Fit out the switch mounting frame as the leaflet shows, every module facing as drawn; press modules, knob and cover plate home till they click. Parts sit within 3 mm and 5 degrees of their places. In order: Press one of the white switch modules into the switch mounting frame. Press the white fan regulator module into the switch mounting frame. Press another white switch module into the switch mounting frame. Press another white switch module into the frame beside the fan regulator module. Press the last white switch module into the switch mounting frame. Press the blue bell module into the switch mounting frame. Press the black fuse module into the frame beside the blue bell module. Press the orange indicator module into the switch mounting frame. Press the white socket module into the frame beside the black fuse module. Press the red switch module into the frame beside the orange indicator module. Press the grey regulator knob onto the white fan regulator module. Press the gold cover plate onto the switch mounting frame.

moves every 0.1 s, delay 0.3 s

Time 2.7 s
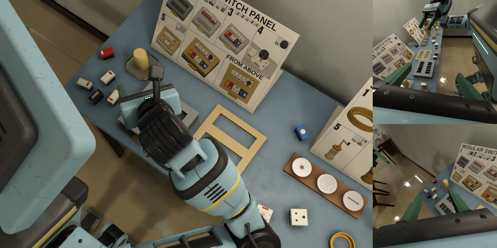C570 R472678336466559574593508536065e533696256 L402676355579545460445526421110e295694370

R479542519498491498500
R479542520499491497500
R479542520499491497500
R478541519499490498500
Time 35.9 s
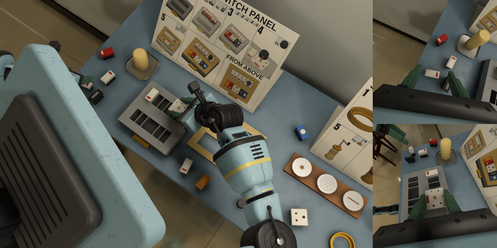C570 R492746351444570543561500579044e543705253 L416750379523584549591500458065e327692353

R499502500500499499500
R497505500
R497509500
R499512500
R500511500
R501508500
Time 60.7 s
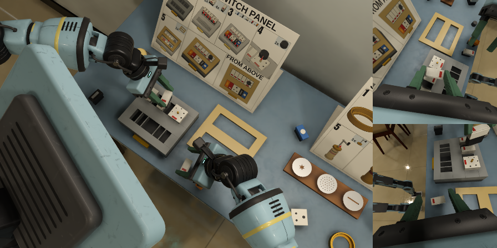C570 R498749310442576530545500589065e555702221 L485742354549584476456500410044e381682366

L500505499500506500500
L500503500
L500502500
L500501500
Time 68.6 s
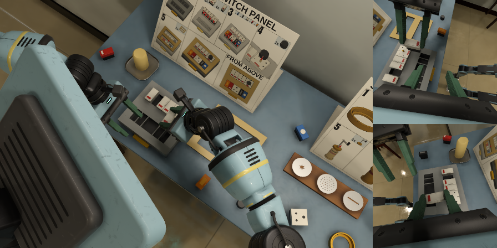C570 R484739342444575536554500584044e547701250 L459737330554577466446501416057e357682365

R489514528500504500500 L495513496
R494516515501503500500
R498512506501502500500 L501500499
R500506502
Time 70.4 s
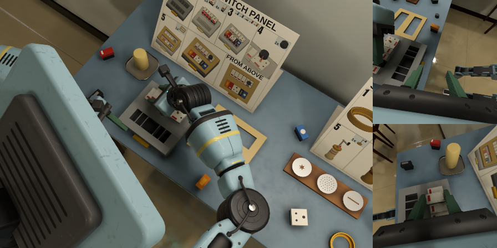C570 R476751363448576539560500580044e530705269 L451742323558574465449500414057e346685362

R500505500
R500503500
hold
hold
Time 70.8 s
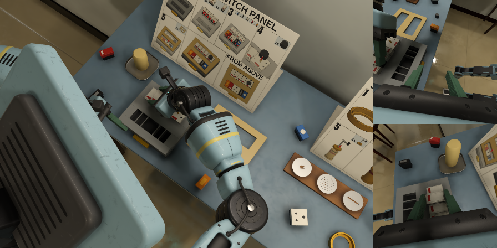C570 R475753363448576540560500580044e530706269 L451742323558574465449500414057e346685362

R500505500
R500508500
R500510500
R500510500
R500511499
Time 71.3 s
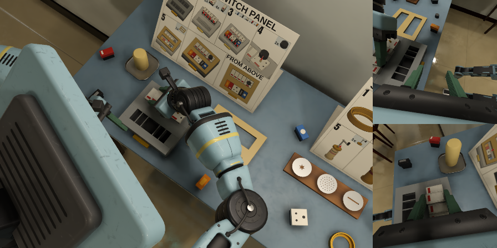C570 R475754363448575540560500580044e530707269 L451742323558574465449500414057e346685362

R500513499
R500513500
R500512500
hold
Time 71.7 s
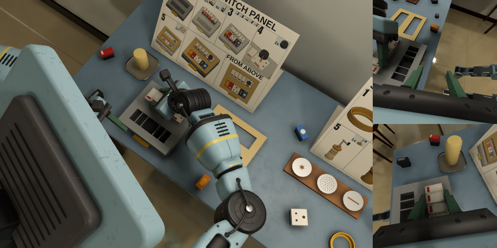C570 R475757363448575540560499580044e529709268 L451742323558574465449500414057e346685362

hold
R500505500
R500500500
R500499500
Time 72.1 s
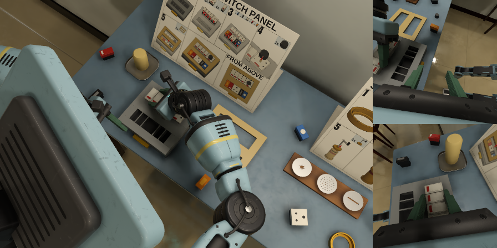C570 R475757363447575540560500580044e529709268 L451742322558574465449500414057e346685362

R500498500
hold
hold
R500498500501500500514
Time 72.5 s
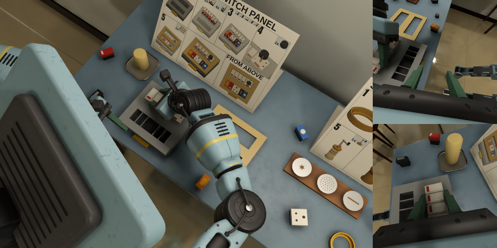C570 R475757363448576539560500580044e529708268 L451742323558574465449500414057e346686363

R500498500501500500513
R501500499
hold
hold
hold
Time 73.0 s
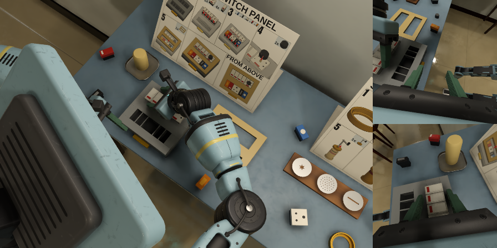C570 R475756363448575540560500580057e529708268 L451742323558574465449500414057e346685362

R499492500499500500500
R500483500499501500500
R504479500499507500500
R510482499500514501500
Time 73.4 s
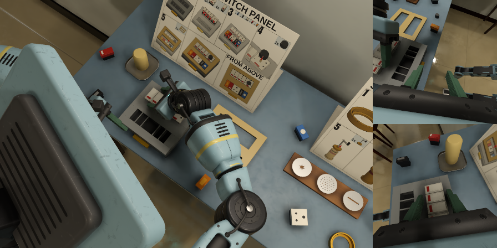C570 R476756363448575540560500580057e529708268 L451742323558574465449500414057e346685362

R517486497501517501500
R522489496501518501508e519487485
R526492495501518501500
R530494495501518501500
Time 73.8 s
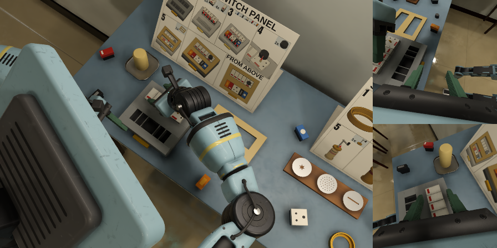C570 R478748362453575547571500570057e533704267 L451742323558574465449500414057e346685362

R533495494501518501500
R535496493501517501500
R537497492501517500500
R539498492501518500500
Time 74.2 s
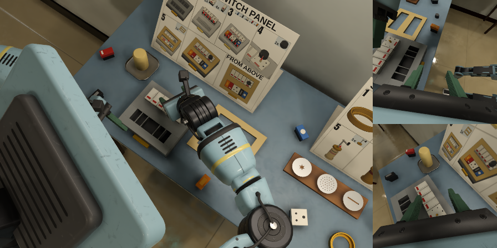C570 R491744360467574559588500548065e541699259 L451742323558574465449500414057e346686362

R541498492501518500500
R542498492501518500500e510497482
R543499491501518500500
R544499491501517500500
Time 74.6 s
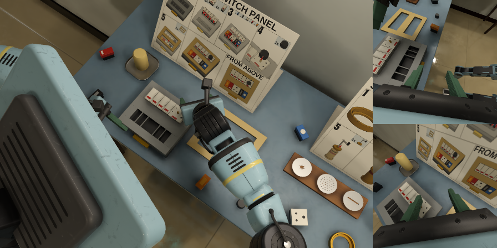C570 R507743356484572567597500523065e547699250 L451742323558574465449500414057e346686362

R544499491501517500500
R544498491501518500500
R544499491501518500500e505499488
R544499491501518500500e504498490
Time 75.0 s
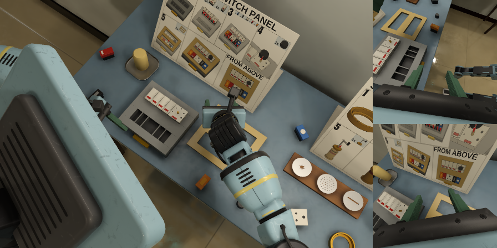C570 R527742352503571570600500496065e551699242 L451742323558574465449500414057e346686362

R544499491501518499500e503499491
R544500490501518499500
R542501490501517499500
R541500491501518499500
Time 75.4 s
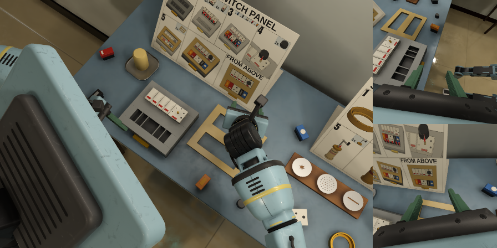C570 R546741348522570568595501469065e553699237 L451742323558574465449500414057e346686362

R540500492501518499500
R538500492501518499500
R536502492500518499500e499498504
R534502492500518499500
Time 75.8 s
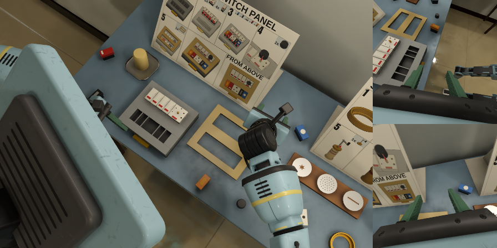C570 R565741344540569561583501444065e553700234 L451742323558574465449500414057e346686362

R531503493501517499500
R528505494501517499500
R524508494501518498500
R518509495500518498500
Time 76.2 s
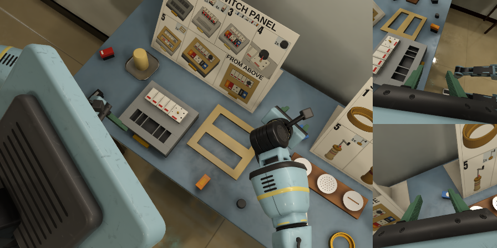C570 R582742340557568547563501422065e552700237 L451742323558574465449500414057e346686363

R511510497500514499500
R506508498500510499500
R503506499500506499500
R500504500
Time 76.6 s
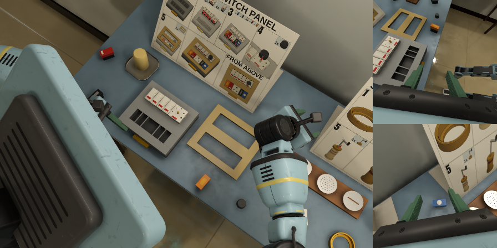C570 R590746337567566532543500410065e550702242 L451742323558574465449500414057e346686363

hold
hold
hold
hold
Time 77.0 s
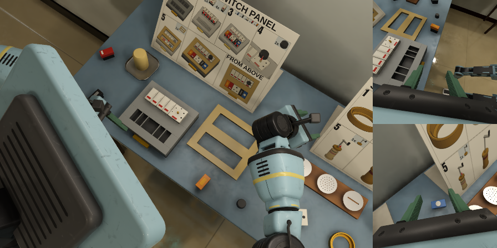C570 R591748337570566527536500407065e548704246 L451742323558574465449500414057e346686362

hold
R500514500
R499527499
R498528500
R499521500
R499516500
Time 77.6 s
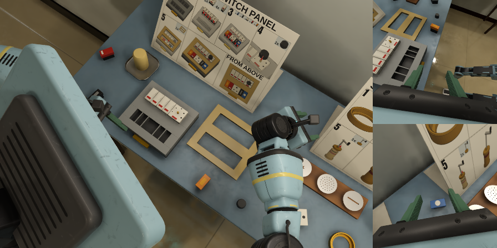C570 R591753337570566527536500407065e547705246 L451742323558574465449500414057e346686362

R501511499
R500505500
hold
hold
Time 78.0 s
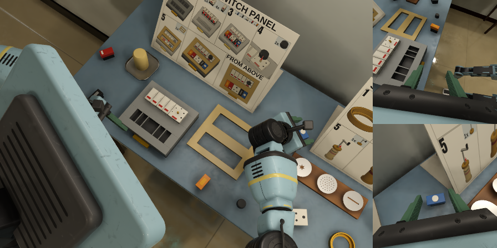C570 R591761337570566527536500407065e545709247 L451742323558574465449500414057e346686362

R500500500500500500460
R500500500500500500460
R500500500500500500460
R500500500500500500460
R500500500500500500490
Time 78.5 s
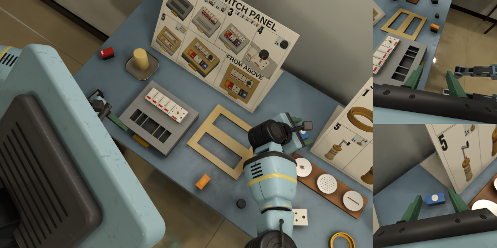C570 R591762337570566527536500407064e545710247 L451742323558574465449500414057e346686362

R500500500500500500490
R500499500500500500490
R500493500
R500485500
R500476500e506486498
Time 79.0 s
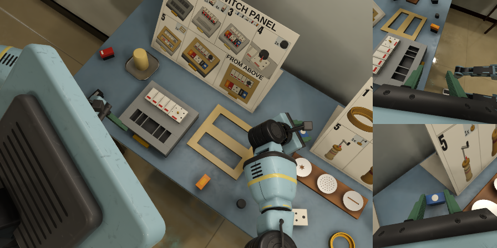C570 R591762337570566527536500407044e545710247 L451742323558574465449500414057e346686362

R501471500
R500480500
R500494500
hold
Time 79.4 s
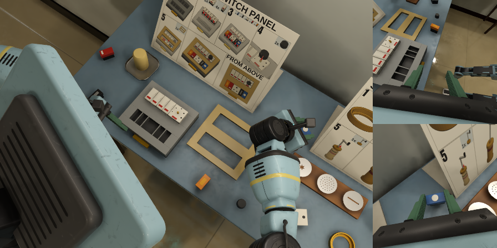C570 R591754337570565528536500407044e547707246 L451742323558574465449500414057e346686362

hold
R498493500500495500500 L502487499
R495488500500490500500 L504473497
R490486500500486501500 L507462495
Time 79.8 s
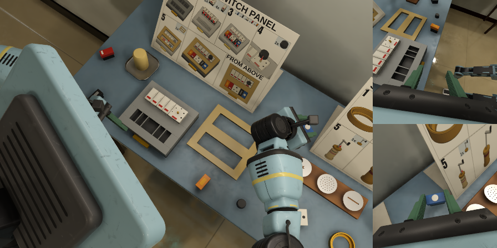C570 R591751337570566527536500407044e548704246 L451742323558574465449500414057e346686362

R483488500500483501500 L510457493e510480503
R477490500500482500500 L511454492500501499500e510477503
R473493500500482500500 L511454493e510477502
R470494499500482501500 L510454492e513477501
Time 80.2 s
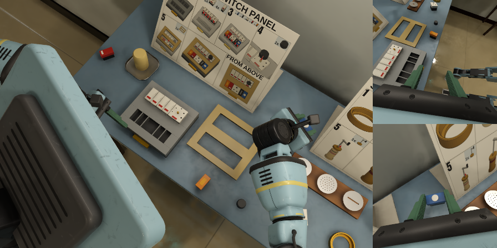C570 R586745337563566541554500416044e551702238 L454727321558574466449500414057e348679363

R468494499501482501500 L511454492e514477501
R465497499500482500500e503498490 L511455492499500500500e514478500
R463496499500481500500e504496487 L511455493e514477499
R461497498500481501500 L510455493e515479498
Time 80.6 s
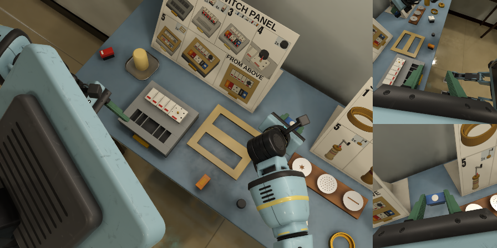C570 R575742337551566555573500431044e554700231 L458709318558573465448501414057e352671364

R461495499500482501500 L511454492e515477497
R460497499500482500500 L511455492e516477496
R459497498500482500500 L511456493e514477495
R458497498500482500500 L509463494
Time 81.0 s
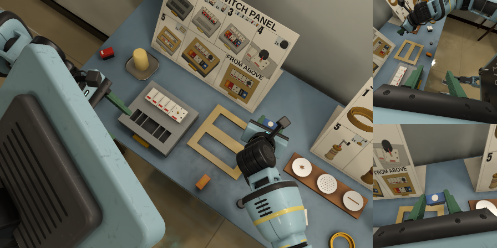C570 R558741336534566567589500455044e556699225 L463689315558573465449500414057e359661363

R457497498500482501500 L506473495
R457497498500482501500 L503486498
R457497499500481500500 L501496499
R457498499500481500500e500494506 L501499500500500499500
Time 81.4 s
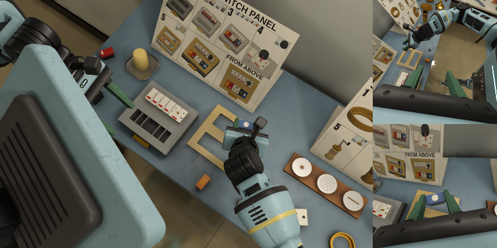C570 R540739336515566574598500480044e556698223 L467672312558573465449500414057e365652361

R458498498500482501500e500493507
R459498497500482501500e499495508
R461499498500482500500e499496510
R462499498500482500500e498496512
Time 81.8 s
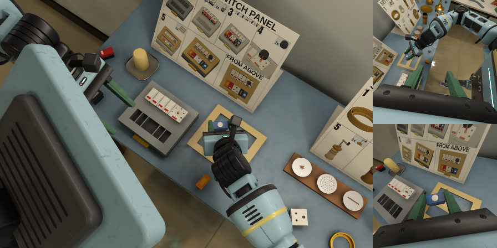C570 R521738335493566575600500509044e556696224 L467669311559573465449500414057e367650360

R463499498500482500500e498495513
R464500498500482500500
R467502498500482500500
R470502498500482501500
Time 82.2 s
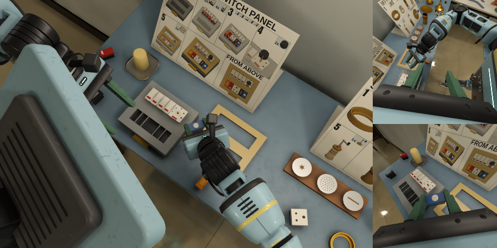C570 R504738335473566570593500536044e556694228 L467669312559573465449501414057e367650360

R473504498500482501500
R477507498500482500500
R481510498500482499500
R488510499500485500500
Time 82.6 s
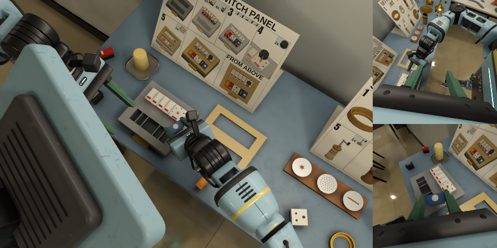C570 R488739334452566559578501563044e554693237 L467669312559573465449501414057e367650360

R494509499500489500500
R498505500500494500500
R499504500
hold
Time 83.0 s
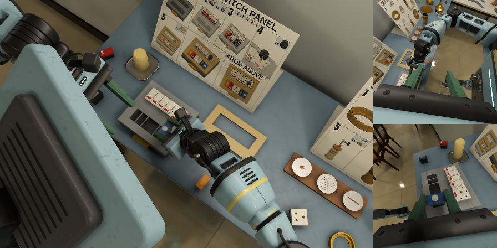C570 R482743333441566546562500578044e551697241 L467670312559573465449501414057e367650360

hold
hold
hold
hold
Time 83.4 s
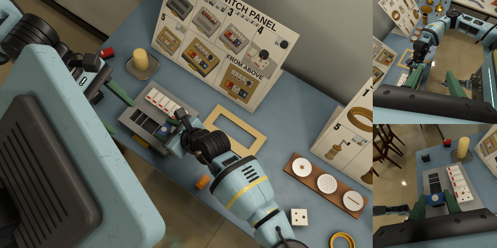C570 R482744333440566545561501579044e551698241 L467670312559573465449501414057e367650360

R499505499501500499500
R499511499
R499514499
R500513500e499503501
R500510500
R500507500
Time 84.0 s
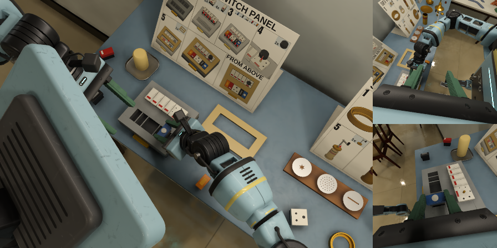C570 R481747333441566546561500579044e551699241 L467670312559573465449501414057e367650360

R500506500
R500505500
R500505500
R500506500
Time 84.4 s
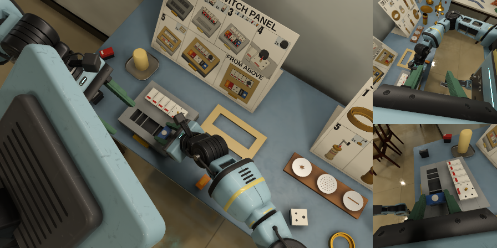C570 R481751333441566546561500579044e550701242 L467670312559573465449501414057e367650360

hold
R500502500500500499500
hold
R500501500500500500500
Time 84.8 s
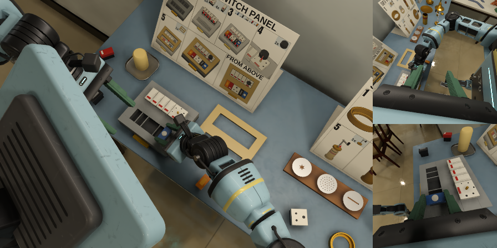C570 R481753333440566546561499579044e550702242 L467669312559573465449501414057e367650360

hold
R501502500
R500505500
R500508500
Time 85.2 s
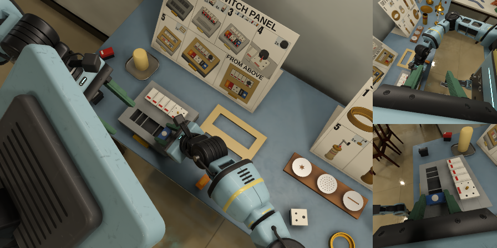C570 R481753333441566546561499579044e550702242 L467670312559573465449501414057e367650360

R500510500
R500510500
R500512499
R500513499
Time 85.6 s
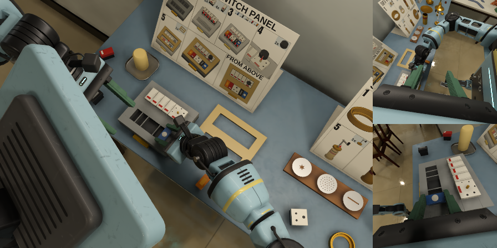C570 R481755333441566546561499579044e550703242 L467670311559573465449501414057e367650360

R500512499
R500512499
hold
R500513499
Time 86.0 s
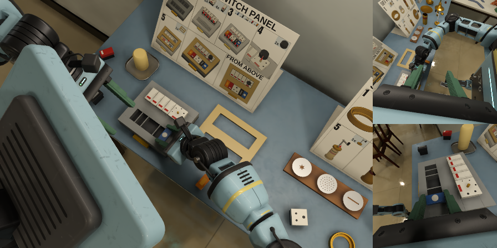C570 R481757333440565547561499579044e549704241 L467669311559573465449501414057e367650360

hold
hold
R500506499
R500500499
R500499499 L500500501
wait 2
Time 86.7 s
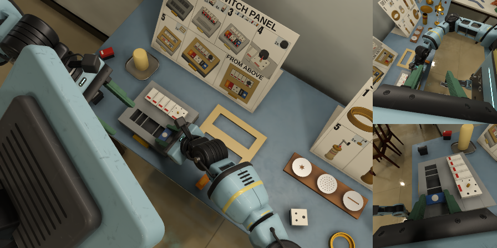C570 R481757333440565547561499579044e549705241 L467670311559573465449501414057e367650360

hold
R500499499500500499514
R500499499500500499513
hold
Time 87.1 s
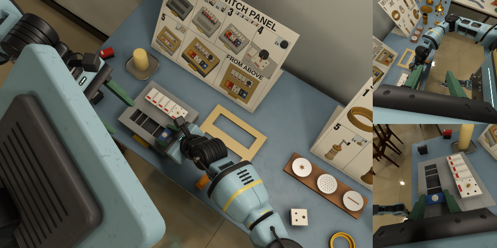C570 R481757333441566546561499579044e550704241 L467670312559573465449501414057e366650360

hold
hold
hold
hold
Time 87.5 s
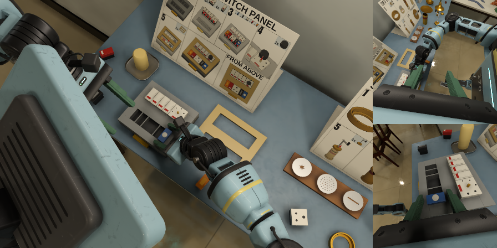C570 R481756333441566546561498579057e550704241 L467670311559573465449501414057e367650360

R500491501500500501500
R498481503
R488473509500501501500
R475471515e493482523
R464479521500501500500e486484534
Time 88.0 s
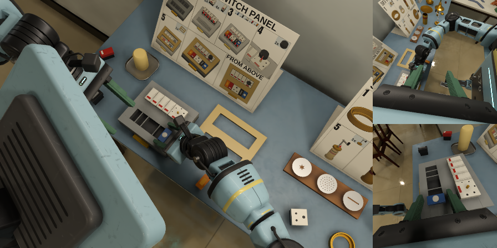C570 R481753333441566546561499579057e550703241 L467670312559573465449501414057e366650360

R459489525500501500508e480491538
R457494527
R457495527500501500500
R456497526500502500500
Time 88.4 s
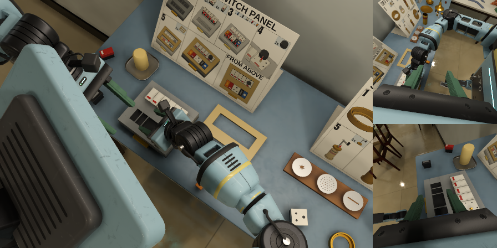C570 R469744341441566547562499579058e547696251 L467670312559573465449501414057e366650360

R456498527
R457498527500501500500e464498532
R457500526500502500500e462498530
R457503526e459502527
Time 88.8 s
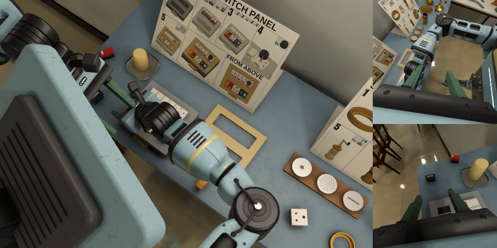C570 R450742353442566548563500577065e535696268 L467670312559573465449501414057e367650360

R460508525500502500500e458506523
R472513518e468508515
R484517510e481510506
R495513505
